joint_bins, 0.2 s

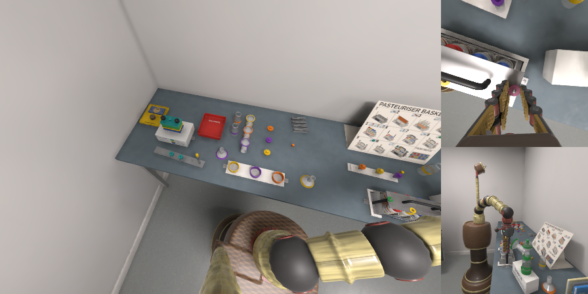R joints 62 64 8 35 0 74 -87, 429 -739 121, 0 1 -100, 42 -91 -1, 22. Torso joints 280. Base. Camera 38 201 894, 45 15 -88, 30 -95 -1

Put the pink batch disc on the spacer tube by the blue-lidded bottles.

128 125 130 131 128 125 129 62 128 128 128 128
